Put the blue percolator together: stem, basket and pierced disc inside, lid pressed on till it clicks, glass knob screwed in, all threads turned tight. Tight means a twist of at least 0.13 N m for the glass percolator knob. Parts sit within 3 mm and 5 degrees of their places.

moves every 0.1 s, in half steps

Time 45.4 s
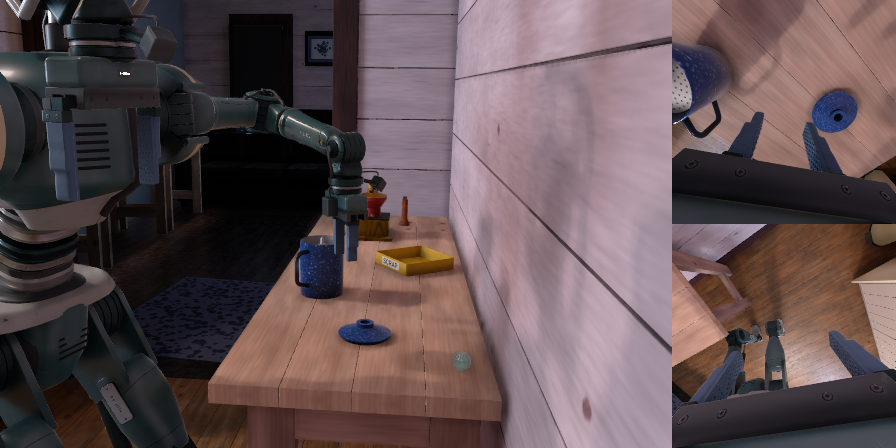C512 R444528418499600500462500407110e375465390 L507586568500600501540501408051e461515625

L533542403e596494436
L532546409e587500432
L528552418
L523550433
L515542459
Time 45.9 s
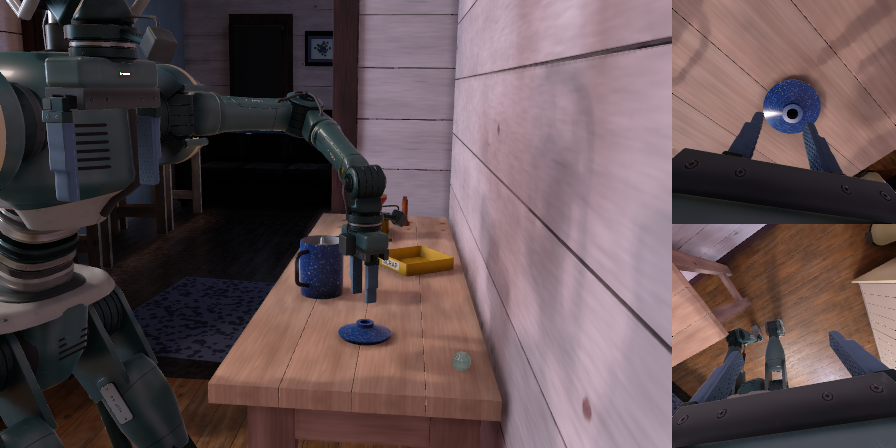C512 R444528418499600500462500407110e375465390 L515600545500600501540501408051e484516606

L507530482
L503514495
hold
L500500500
hold
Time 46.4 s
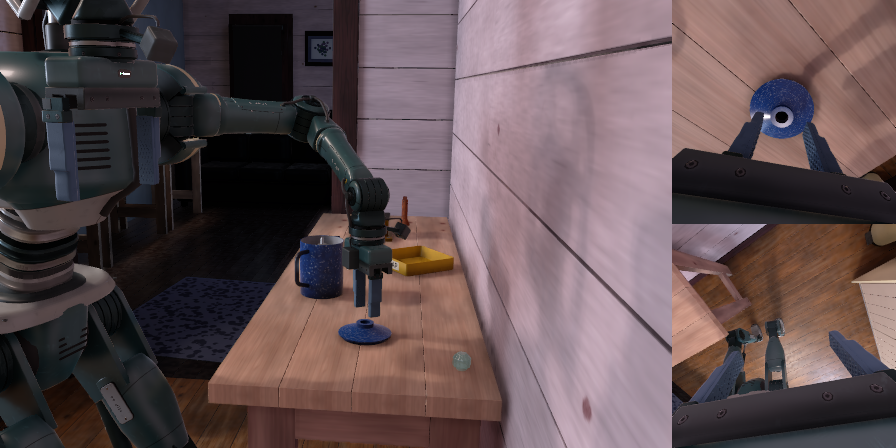C512 R444528418499600500462500407110e375465390 L516604543500600500540500408051e486517603

L500504500
L498514502500498500500
L496522503
L496524501
L498522500
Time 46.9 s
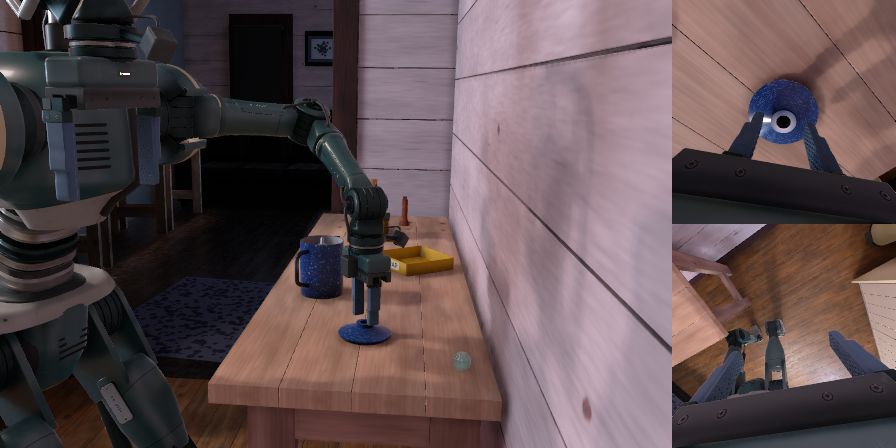C512 R444528418499600500462500407110e375465390 L516608543500600500541500409051e486519603

L500520500
L500514500
L500506500
hold
L500500500500500500460
L500500500500500500460
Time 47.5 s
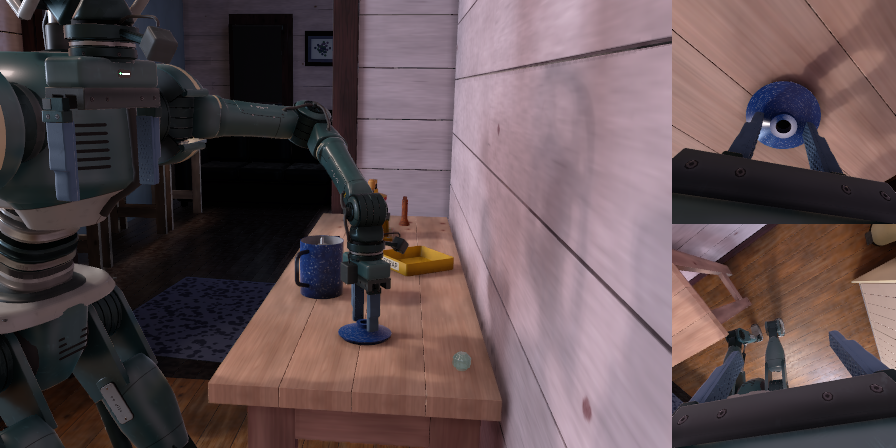C512 R444528418499600500462500407110e375465390 L516611543500600500541500409051e486520602

L500500500500500500460
L500500500500500500460
L500500500500500500467
hold
hold
hold
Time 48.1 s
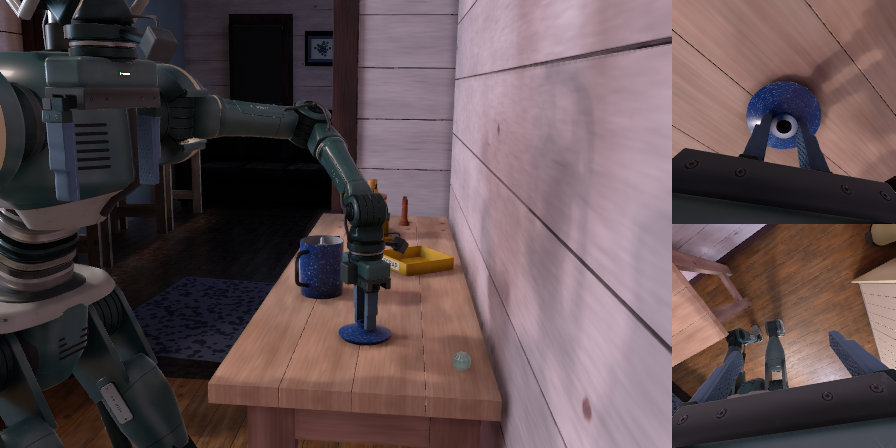C512 R444528418499600500462500407110e375465390 L516611543500600500541500409032e487520602

L500484502
L499462504
L496436513
L490420524
L483416544
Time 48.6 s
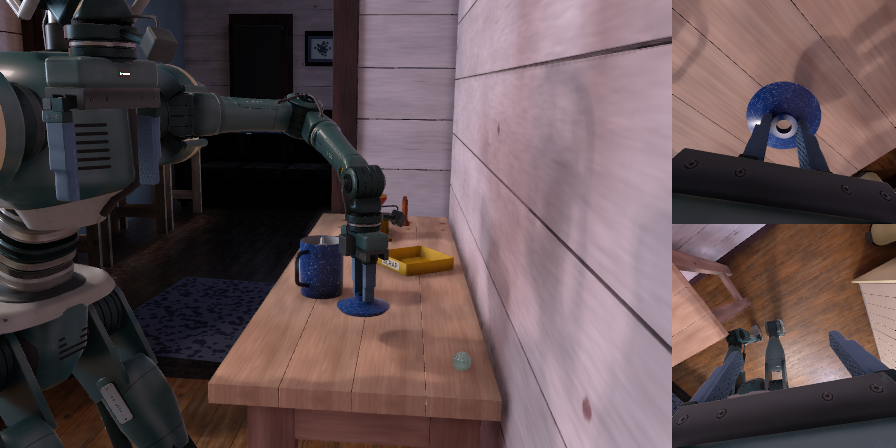C512 R444528418499600500462500407110e375465390 L514596547500600500541500409032e482516608

L479420563
L473432576
L470444585
L470456591
L468462595
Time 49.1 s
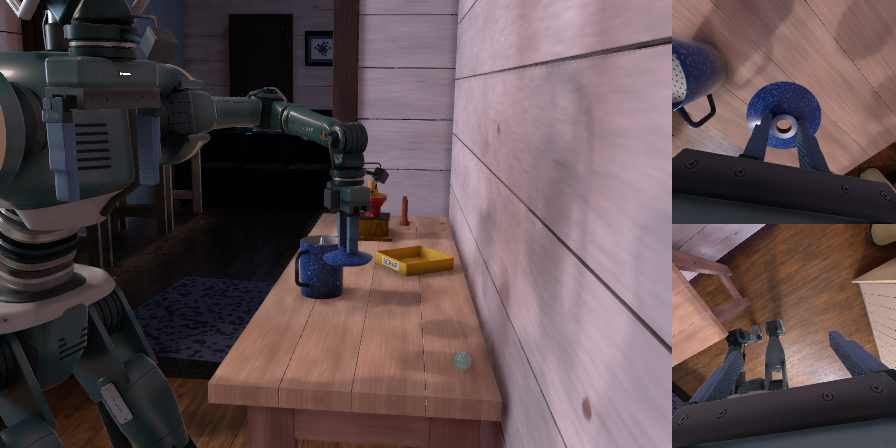C512 R444528418499600500462500407110e375465390 L506580569500600500541500409032e461514625

L468470595
L467476597e404522531
L467482599
L467486599
L468492595502502502500
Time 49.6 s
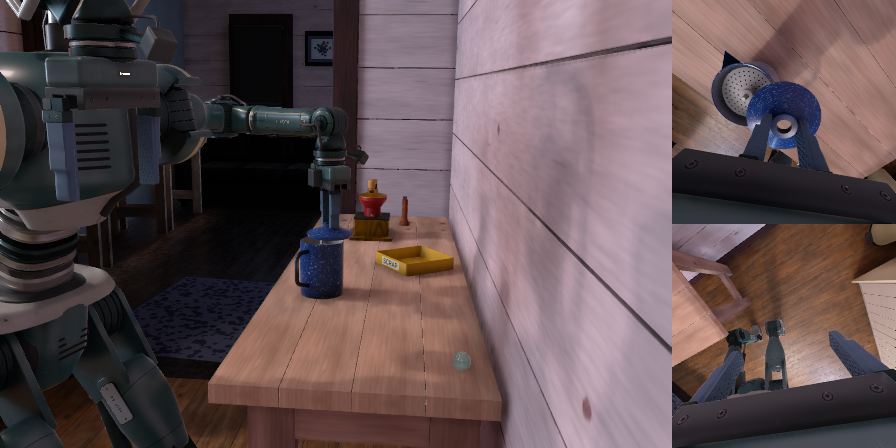C512 R444528418499600500462500407110e375465390 L497574596500600500541500409032e434519633

L472498584e436518503
L481504562e455516500
L487510541e468504502
L495506517
L499500504
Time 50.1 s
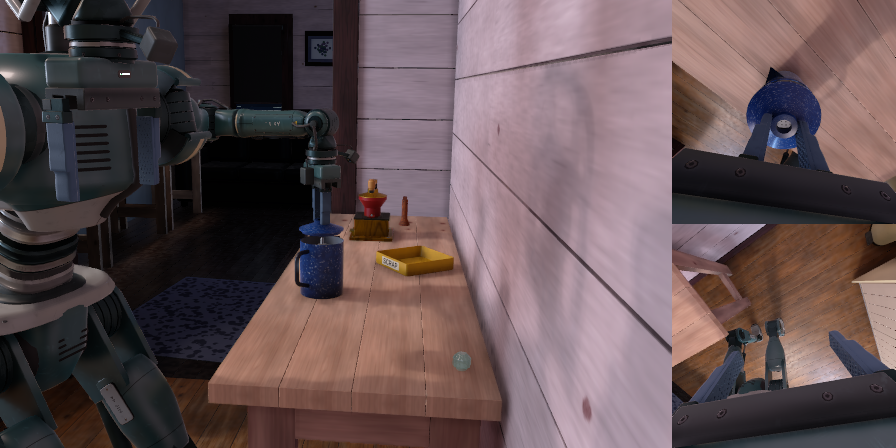C512 R444528418499600500462500407110e375465390 L493575608500600500540501408032e423521634

hold
hold
L500510500
L502520498
L502522498
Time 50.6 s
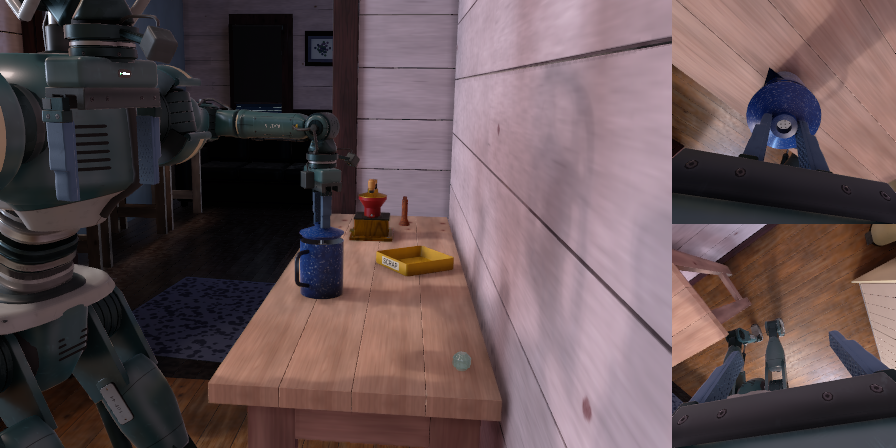C512 R444528418499600500462500407110e375465390 L493578608499600500540501408032e423521634

L500520500
L500516500
L500514500
L500514500
L500516500
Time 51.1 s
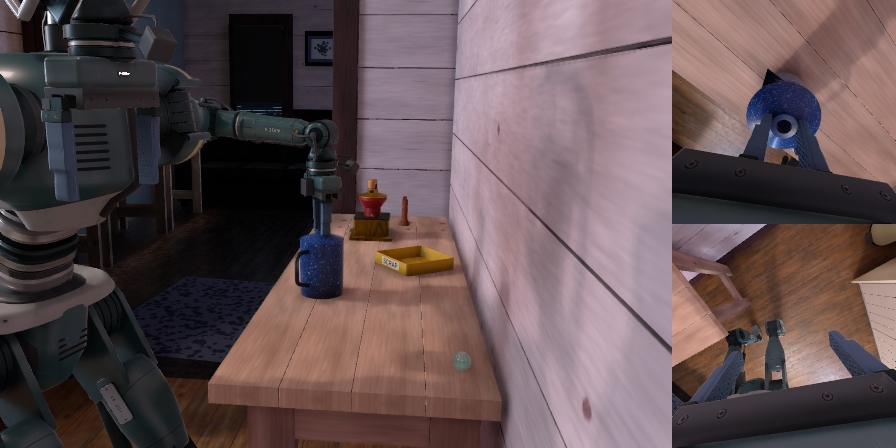C512 R444528418500600500462500407110e375465390 L493581608500600500540500408032e424521634

L500524500
L500528500
hold
hold
hold
L500522500e498506500
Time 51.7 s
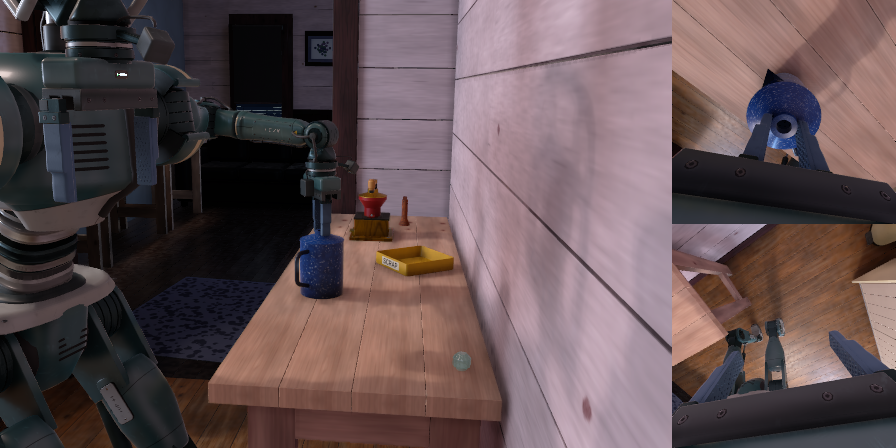C512 R444529418500600500462500407110e375465390 L493581608500600501540501408032e424520634

L500514500e498506500
L500506500e496502501
L500500500e498500500
hold
hold
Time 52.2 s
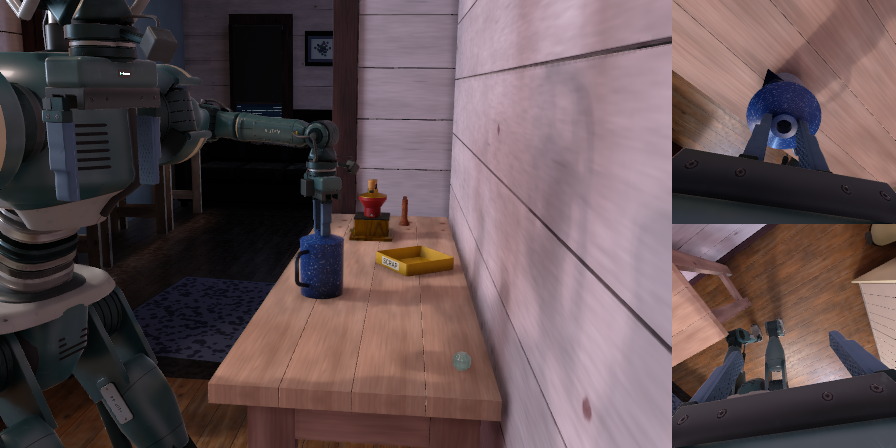C512 R444528418499600500462500407110e375465390 L493581608500600501540501408032e423521634

L500498500
hold
L500500500500500500515
hold
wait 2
L500498500
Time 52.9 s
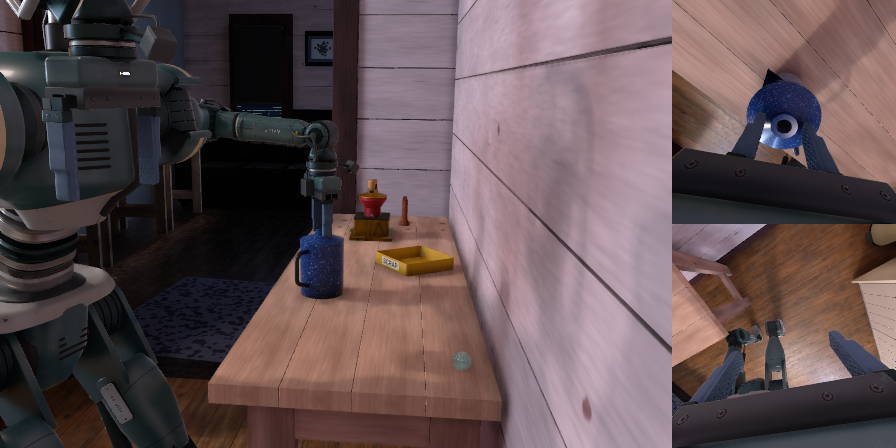C512 R444528418499600500462500407110e375465390 L493581608500600501540501408047e423521634

L500484498
L501472496
L511472480500502500500
L524480461500506500500
L540494438500508500500
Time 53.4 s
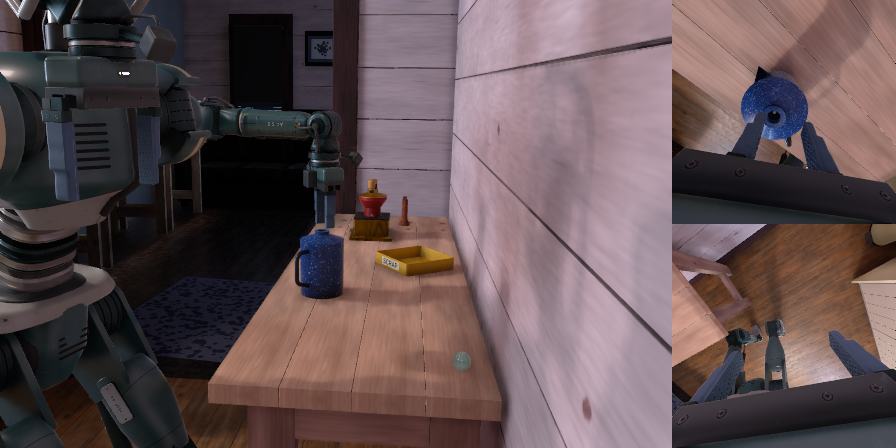C512 R444528418499600500462500407110e375465390 L496576604500600501538501408047e427520634

L549506422498508500500
L552512414498508500500
L552516414500510500500
L553520411500512500500
L554522413500512500500
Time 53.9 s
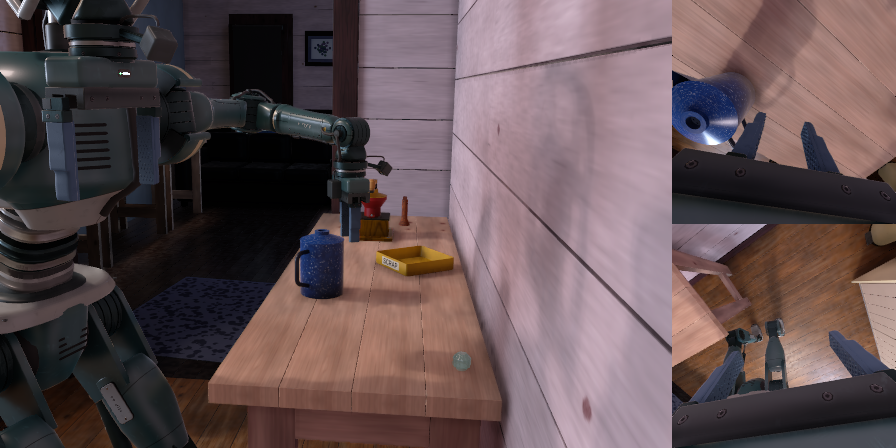C512 R444528418499600500462500407110e375465390 L510579581500600500530501404047e453515628

L554524413500512500500
Re500500500 L552524414500512498500e588484446
L552524414500512498500
L552524416500512498500
L550528416498512500500
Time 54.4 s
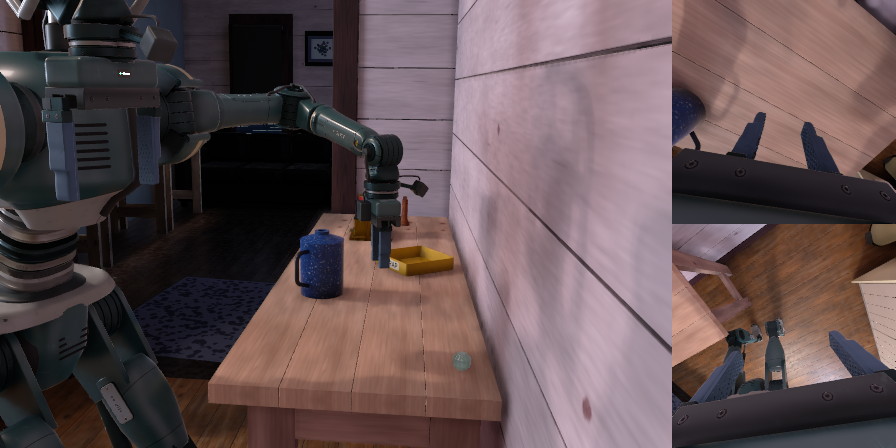C512 R444528418499600500462500407110e375465390 L525586557500600501518501402047e478512612

L552526416498514500500
L552526416500514498500
L552528414500512498500
L552528414500512500500e549512408
L552528416500510500500e542512403
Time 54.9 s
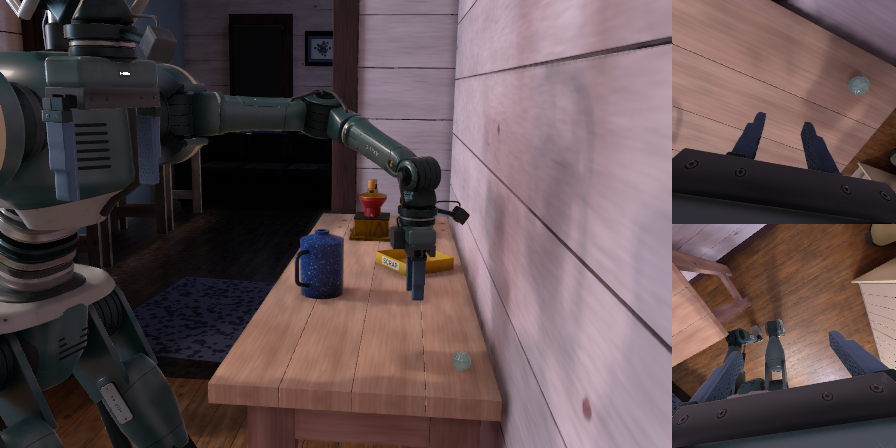C512 R444528418499600500462500407110e375465390 L539594534499600501506501400047e495515588

L552528416500510498500
L552530416500510498500
L549528422500510500500
L543524431498508500500
L532518450498506498500
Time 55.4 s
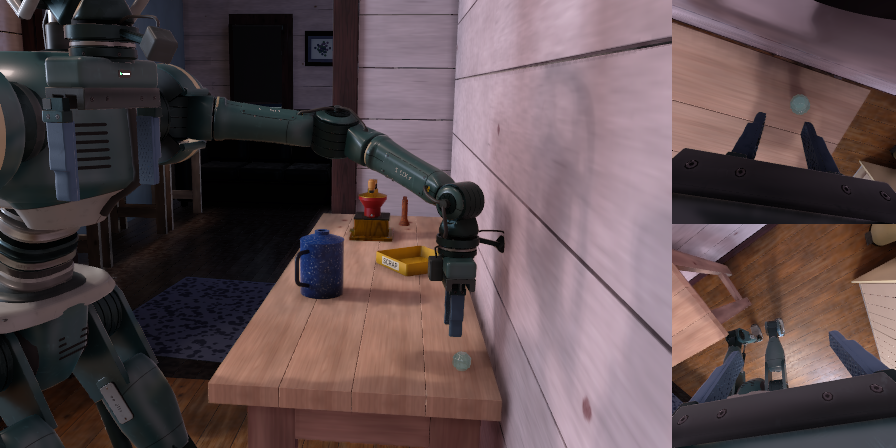C512 R444528418499600500462500407110e375465390 L553602512499600500497500400047e501522559

L521512468
L512506486
hold
hold
hold
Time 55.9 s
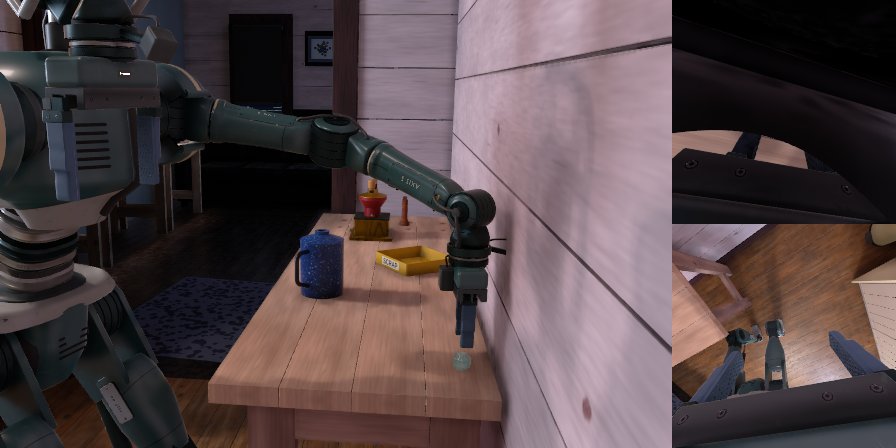C512 R444528418499600500462500407110e375465390 L555604507500600500496500400047e500525553

hold
L500512502
L498524502
L498536502
L498540502
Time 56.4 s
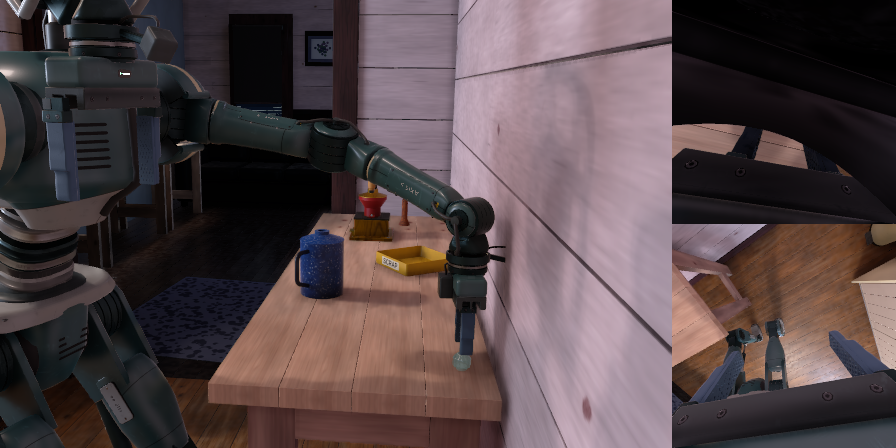C512 R444528418499600500462500407110e375465390 L555608508500600500496500400047e500527552

L500534500
L500526500
hold
L500504500
L500500500
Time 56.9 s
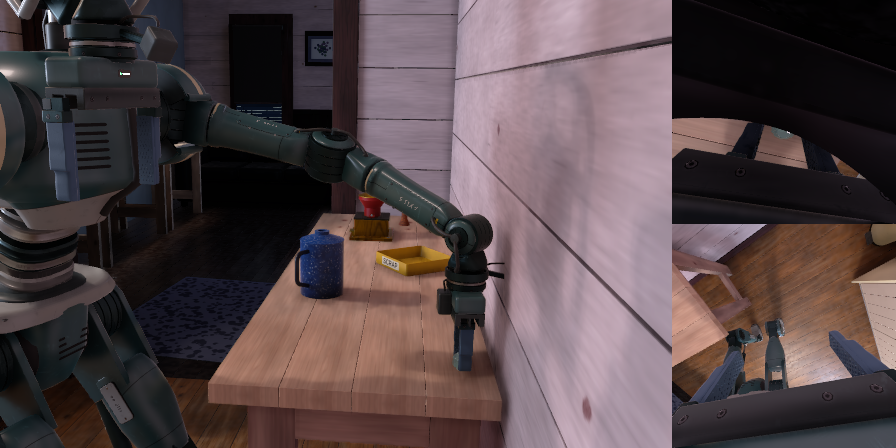C512 R444528418499600500462500407110e375465390 L555614508500600500496500400047e499531549

L500500500500498500460
L500500500502498500460
L500500500502500500460
hold
hold
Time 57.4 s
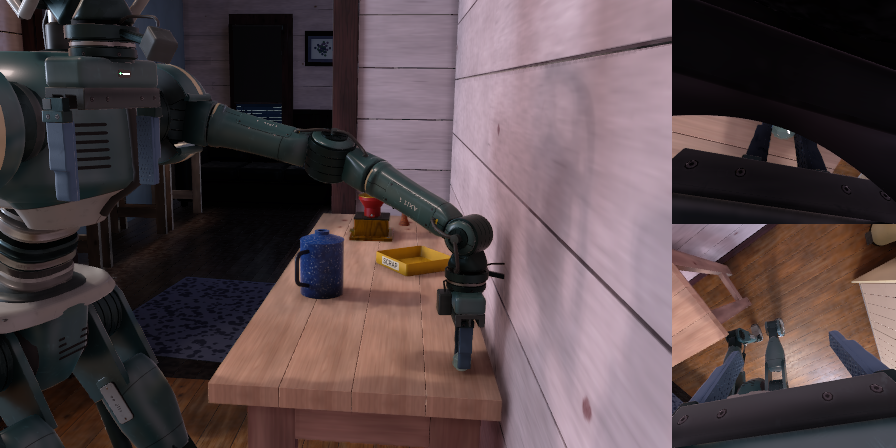C512 R444528418499600500462500407110e375465390 L555614508500600501496501400027e499531549

hold
hold
hold
L497486505498490500500
L492472512498478500500
L485466529500462500500
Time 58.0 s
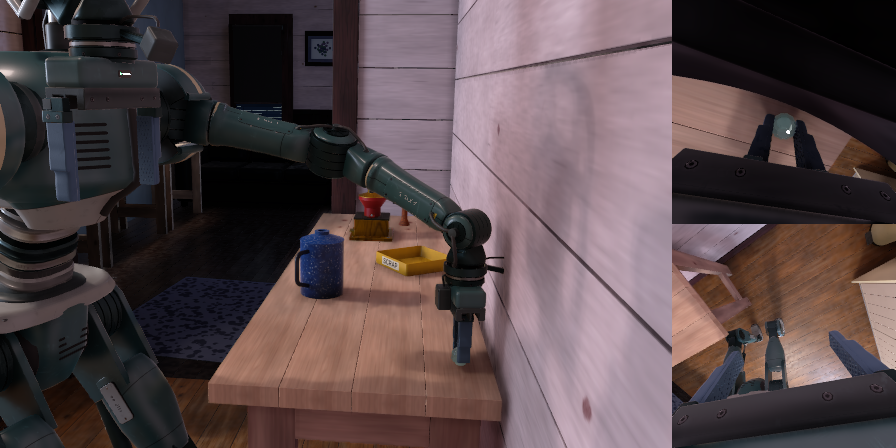C512 R444528418499600500462500407110e375465390 L554611509500600500505500400026e500529553

L475468543500446502500
L468470550500436502500
L468472548500434502500
L470474548500434500500
L472478548500434500500e489470561
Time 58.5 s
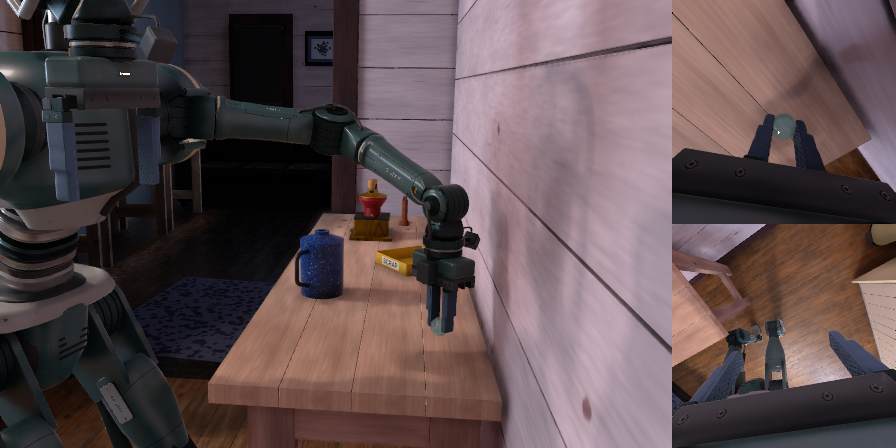C512 R444528418499600500462500407110e375465390 L547603522500600500558500419026e499520573

L474480545498434502500
L473480543498434502500
L473480543500434500500
L475480541500434500500
L475480541500432502500
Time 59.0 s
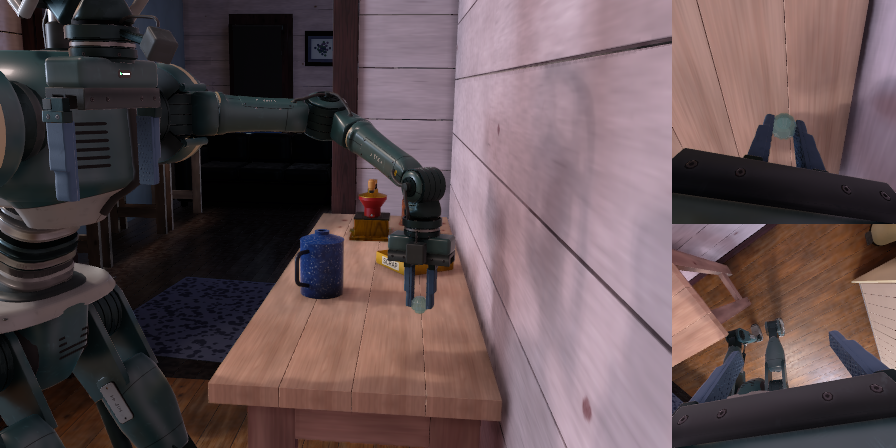C512 R444528418499600500462500407110e375465390 L539597534500600500595499468026e495515588

L475482543500434502500
L475484541500434502500
L477484541500434500500
L477484541500434500500e475488539
L476484539500434500500e473488539
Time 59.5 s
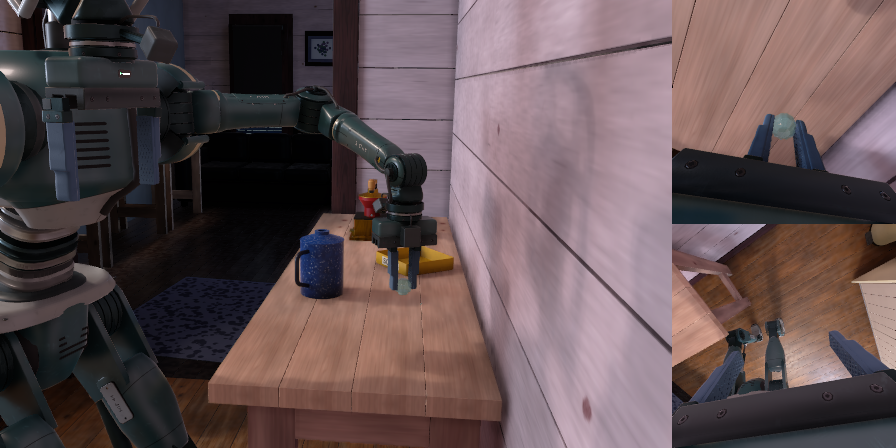C512 R444528418499600500462500407110e375464390 L532592545500600500595500530026e488512600

L476482539498434502500e472494538
L475484541500432502500e470498538
L476484539500434500500e466496539
L476484539500434500500e470496534
L476484539500434502500
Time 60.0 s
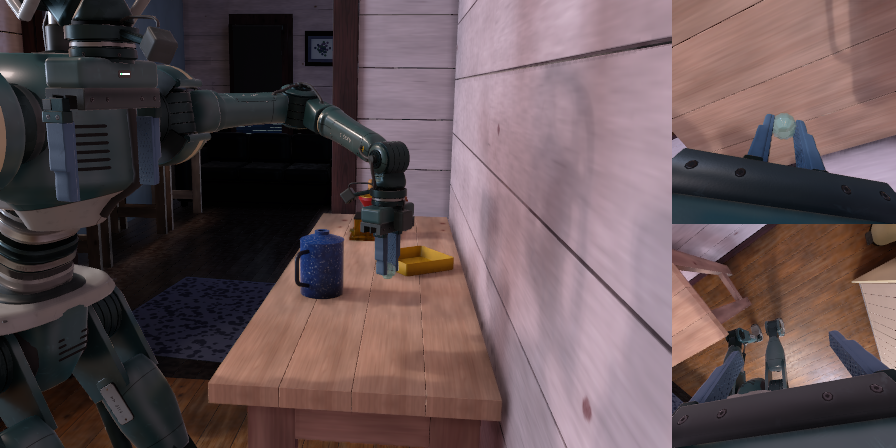C512 R444528418499600500462500407110e375465390 L526588556500600500559500581026e479511611

L476486539500434502500
L476486539500436500500
L476484539500434500500
L476484539500434500500
L477486541500434500500
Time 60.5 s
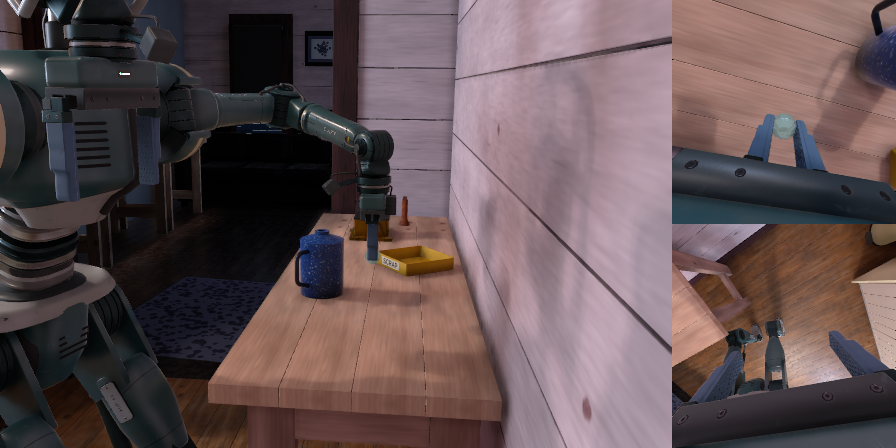C512 R444528418499600500462500407110e375464390 L519583566501600500500500600026e469512620

L477486541500436502500
L476484539498436502500
L475484541500434500500
L473486541500434500500
L475486543500434500500e453514523
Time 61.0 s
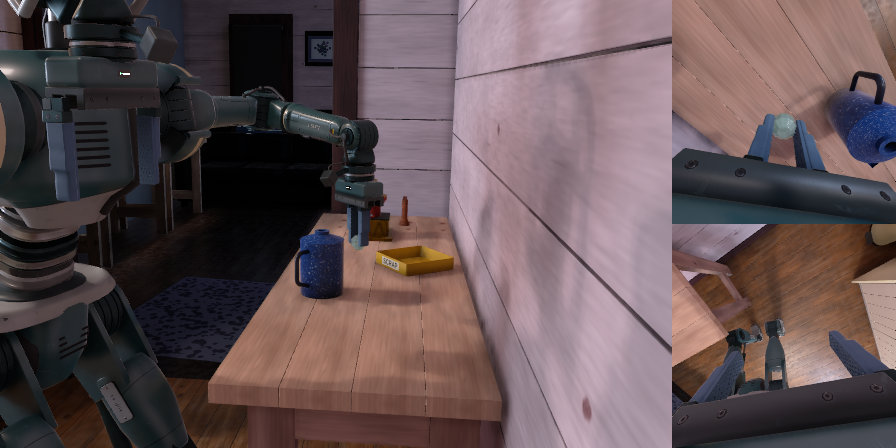C512 R444528418499600500462500407110e375464390 L512579578501600500442500581026e457514627

L473486543500434502500e452516517
L473484543500434502500e452516517
L473484543500434500500e450516515
L472486546500436500500e450518513
L472486548500434500500
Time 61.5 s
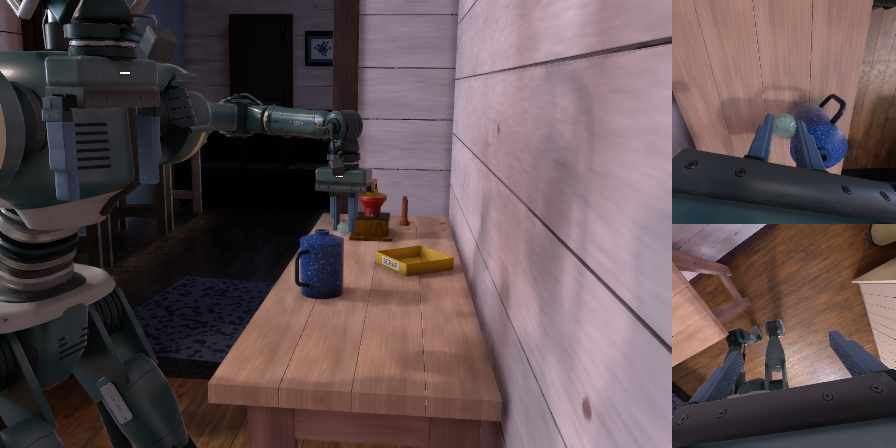C512 R444528418499600500462500407110e375465390 L505575590501600500405500531026e442519632

L470486550500434500500
L469486552500434502500
L467488555500436502500e444520506
L467490553500440500500e447524501
L473498543500450500500e457516500
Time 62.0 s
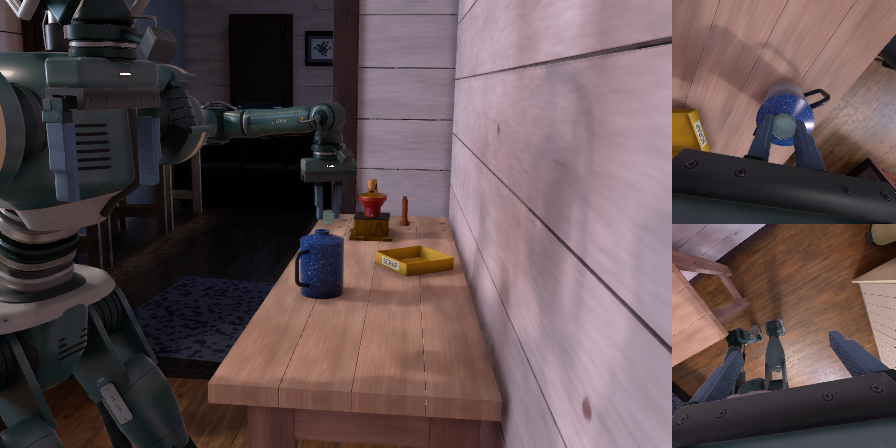C512 R444528418499600500462500407110e375465390 L496571604500600500405500470026e427524633

L481504532500464500500
L491504516500482500500
L497502505
hold
hold
L502510500
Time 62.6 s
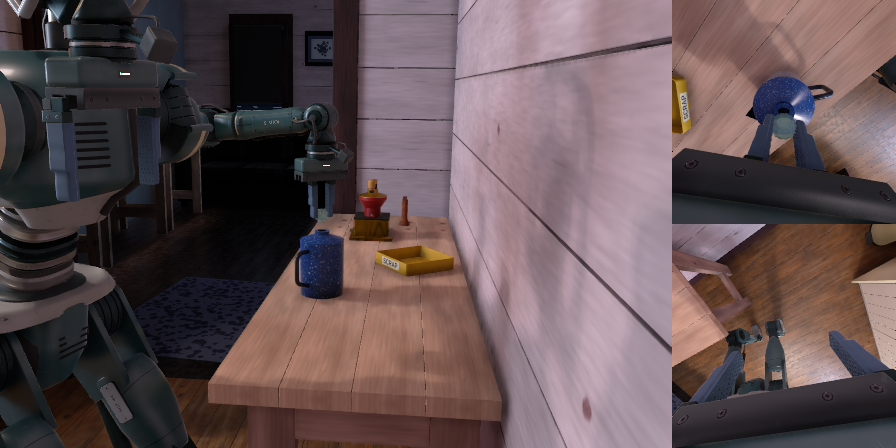C512 R444528418499600500462500407110e375465390 L493572608500600500411500455026e423525633

L504520497
L502524498
L502522500
L500518500
L500514500500508500500
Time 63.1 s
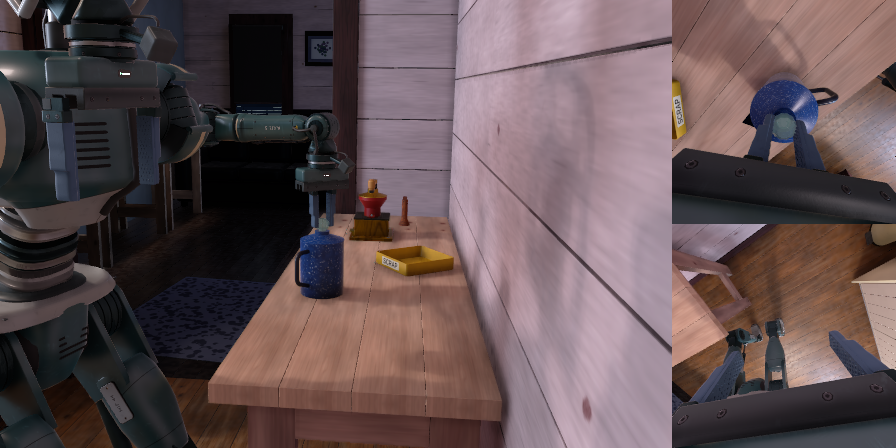C512 R444528418499600500462500407110e375465390 L494578608500600500411500455026e423524633

L500508500500546500500e500502500
L500508500500586500500e500502500
L500508500500606500500e500498500
L500508498500610498500e496494501
L500508498502612498500e496494501
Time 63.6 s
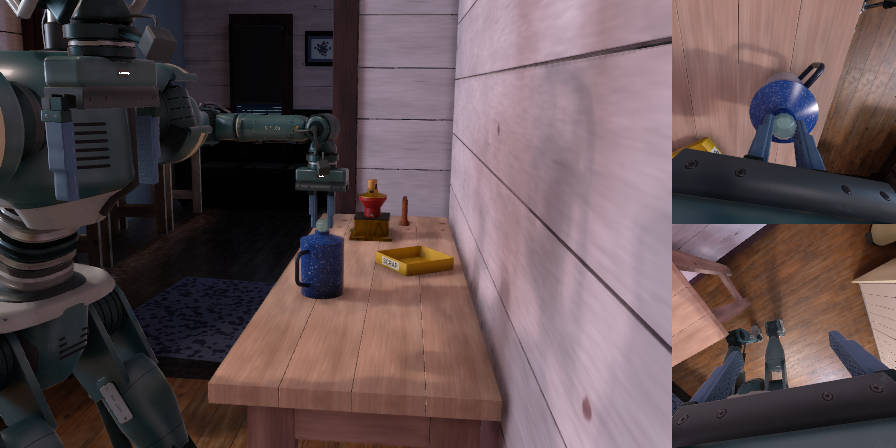C512 R444528418500600500462500407110e375465390 L493578608500600500404499527026e424523634

L500510498500612498500e498496500
L500510500500612500500e498498500
L498510500500612500500e496496501
L498510500500610500500e496494501
L498510500500610500500e496494501
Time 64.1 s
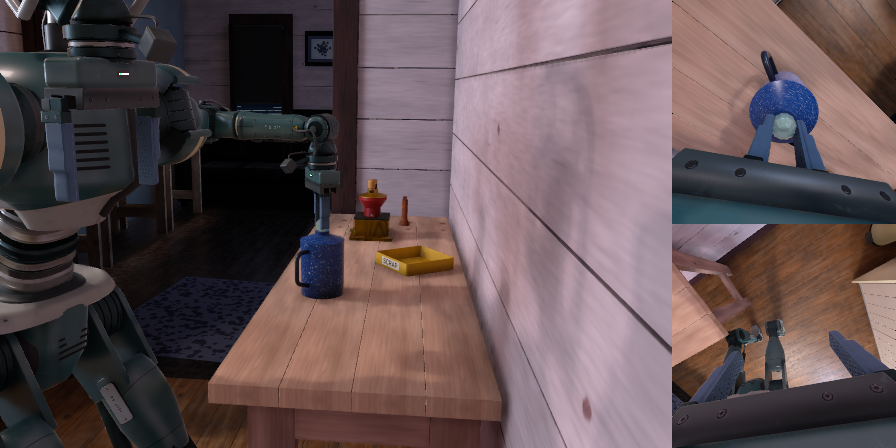C512 R444528418499600500462500407110e375465390 L493578608500600501476499597026e423522634

L498510500500612500500e496494501
L498510500500612500500e496494501
L498510500500612500500e496496501
L498510500500612500500e498496500
L498510502502612500500e498496500
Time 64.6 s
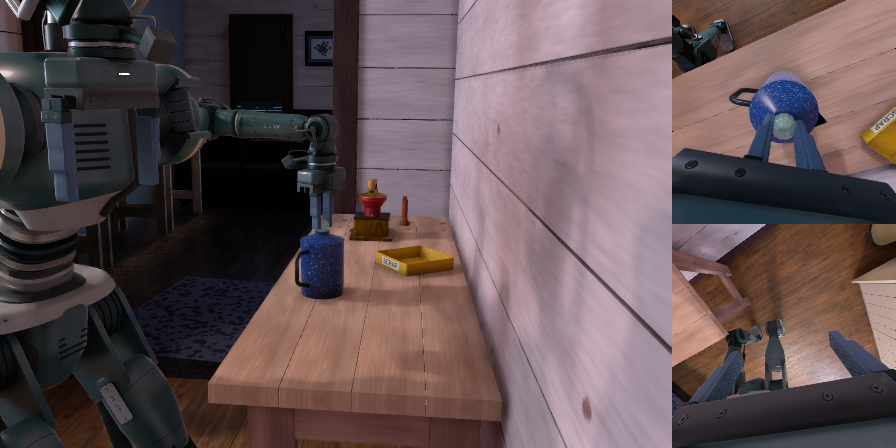C512 R444528418499600500462500407110e375465390 L493578608500600500571500570026e423521634

L498510502502612500500e498496500
L498510502502612500500e498496500
L500510502502610500500e500498500
L500510502502612500500e500500500
L500510502502612498500e498494500
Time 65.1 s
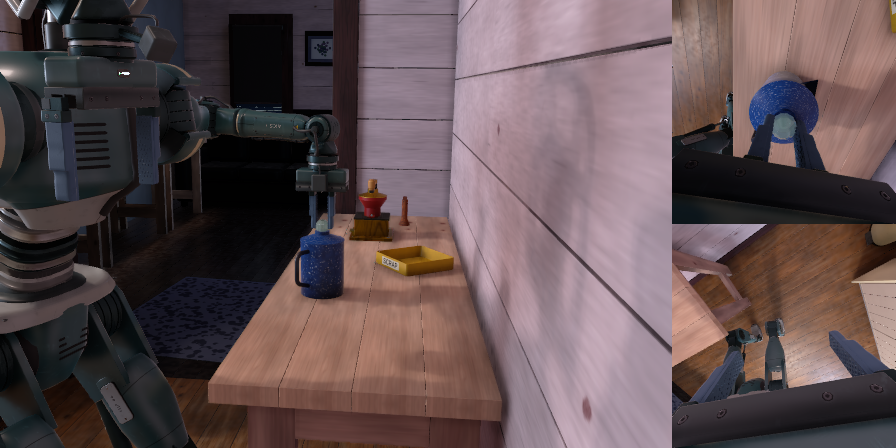C512 R444528418499600500462500407110e375465390 L494578608500600500597500474026e424520634

L500510502502612498500e498494500
L500510500502612500500e500500500
L500510500500612500500e500500500
L500508500500604500514e500498500
L498506500500564500500e496496501
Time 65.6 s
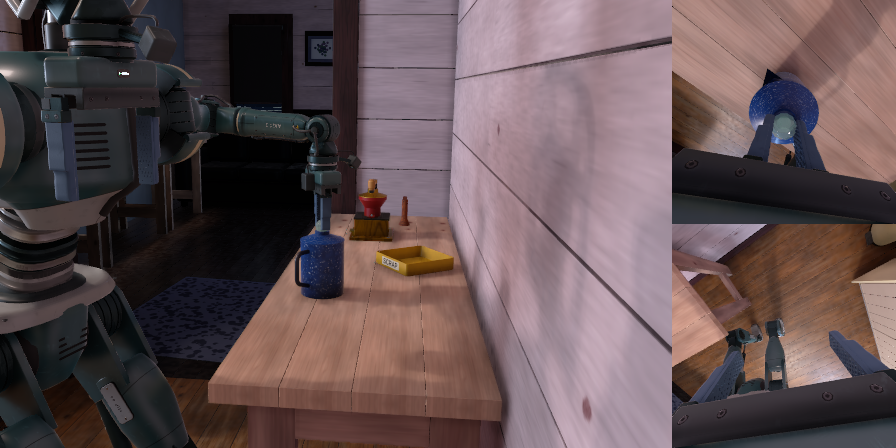C512 R444528418499600500462500407110e375465390 L494579608500600500528501404030e424519634

L498502500500524500500
L498496498
L500498498500492500500
L500498500500452500500
L500498502500412500500e496504501
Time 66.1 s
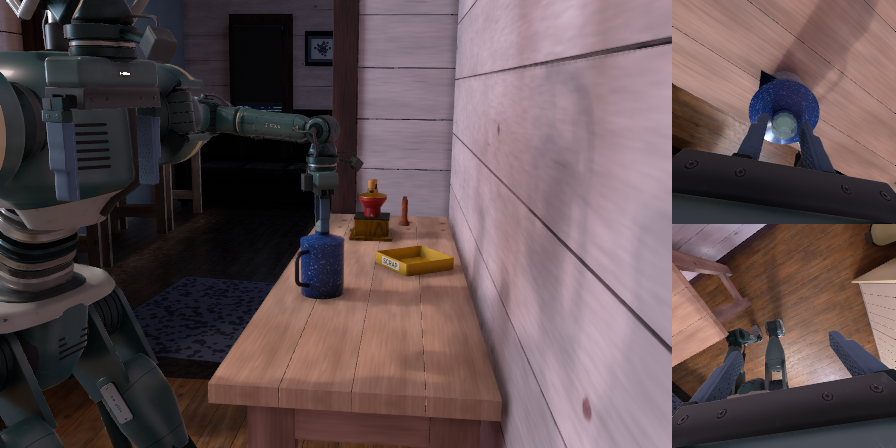C512 R444528418499600500462500407110e375465390 L493579608499600500532501405040e424518634

L500500500500394498500
L500500500500390498500e498508498
L500500500498390500500
L500500500498390500500
L500500500500390500500e500506500
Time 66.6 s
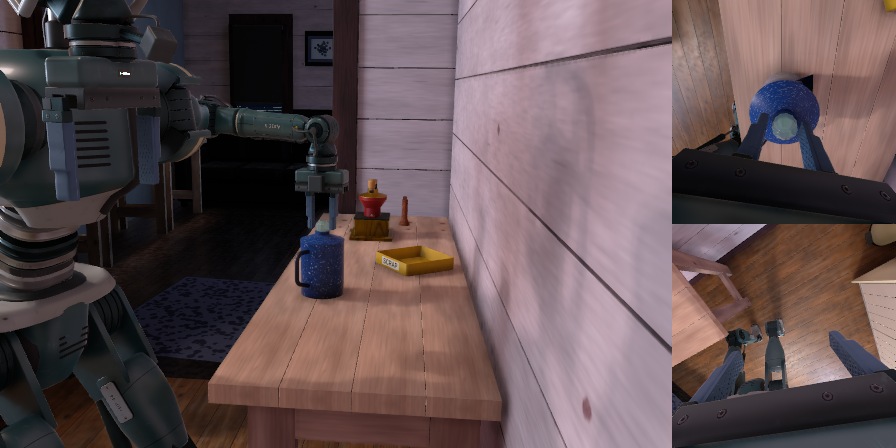C512 R444528418499600500462500407110e376464390 L493579608500600500598500478040e423519634

L500498500500390500500
L500498500498390500500e498504500
L500500500498392500500e498504500
L500500500500390500500
L500498500500388500500e498504500
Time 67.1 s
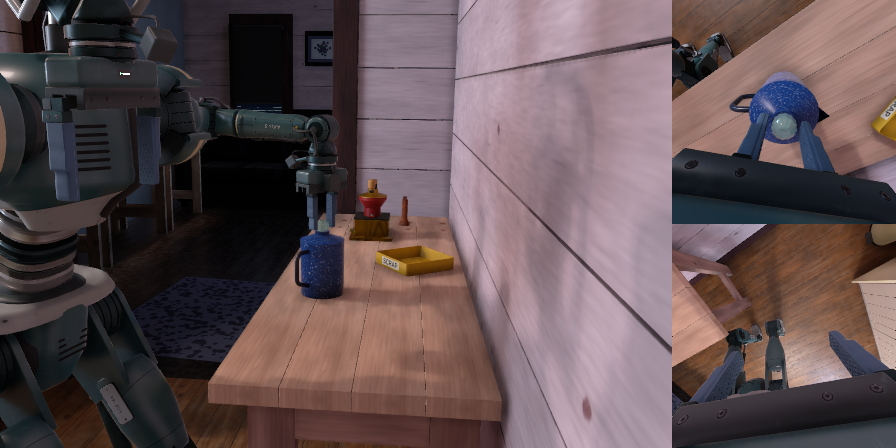C512 R444528418499600500462500407110e375465390 L493578608500600500568500574040e423520634

L500500500500390500500
L500500500500392500500e500510498
L500500500498392500500
L500500500498390500500e498502500
L500500500500390500500e500506500
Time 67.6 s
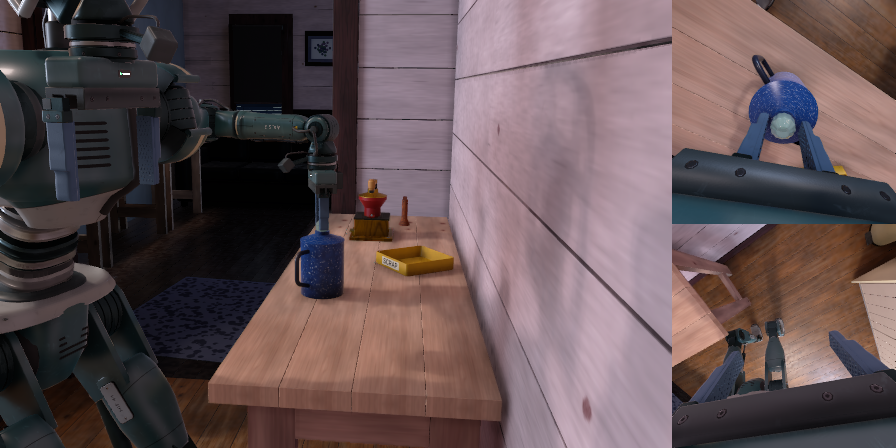C512 R444529418499600500462500407110e375465390 L493578608500600500471500596040e423521634

L502498500500390500500
L500500500500388500500e498504500
L500500500500390500500
L500498500498390500500e500510498
L500498500498388500500
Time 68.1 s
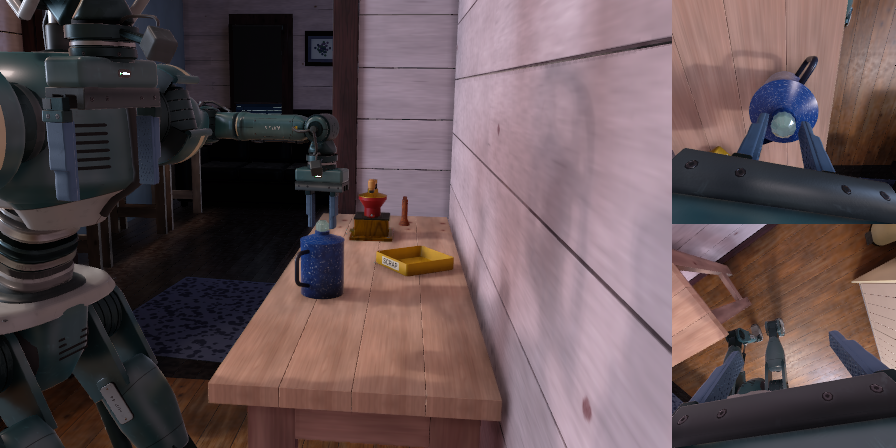C512 R444528418499600500462500407110e375465390 L493578608500600500403500524040e423523634

L500500500500388500500e500506500
L500500500500398500500
L500500500500436500500
L500500500
hold
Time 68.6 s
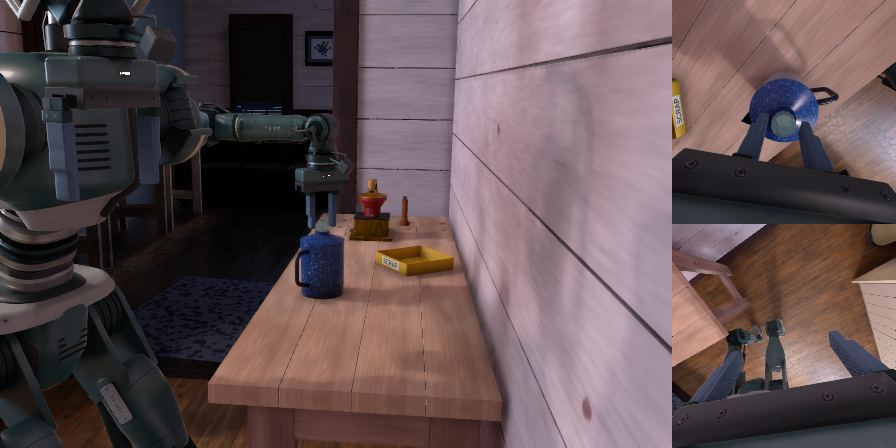C512 R444528418499600500462500407110e375465390 L493578608500600501411500455040e423523634

L500500500500500500461
hold
hold
hold
hold
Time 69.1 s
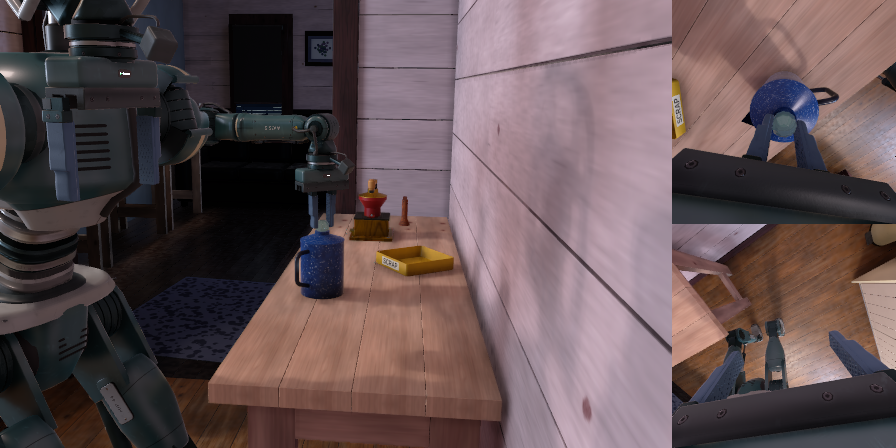C512 R444528418499600500462500407110e375465390 L493578608500600501411500455027e423523634

hold
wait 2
L500514500500516500500
L500526500500536500500e498500500
L500530500500566500500e498500500
L500530500500596500500e496498501
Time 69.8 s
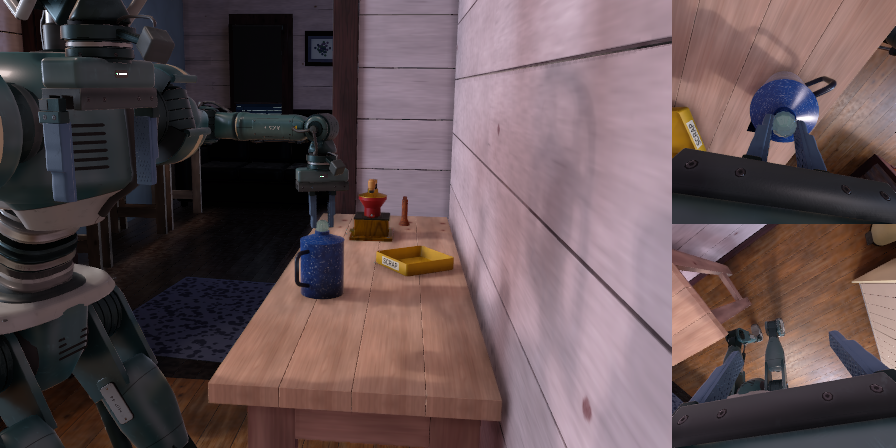C512 R444529418500600500462500407110e375465390 L493578608500600501401500490027e424523634

L500530500500610500500e496498501
L500530500500612500500e496496501
L498530500500610500500e498500498
L498530500500612500500e496494501
L498530500500612500500e498494500
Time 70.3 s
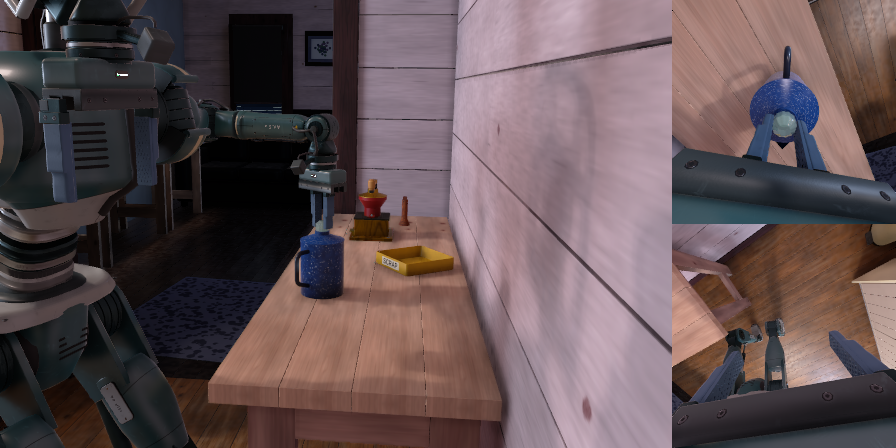C512 R444529418500600500462500407110e375465390 L494578608500600500441500580027e424522634

L498530500500612502500e500500500
L498530500500612502500e502498500
L498530500500608502500e500496500
L498530500502592502500
L498530502502576500500
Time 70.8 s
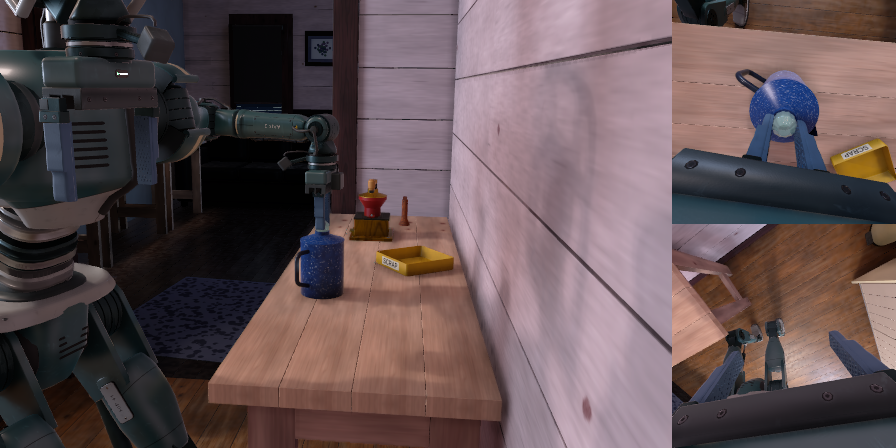C512 R444528418500600500462500407110e375464390 L494578608501600500531500595027e424521634

L498530502500568502500
L498530502500566502500e500502500
L498530502502566502500
L498530502502564502500
R505500503 L502504502500500500500
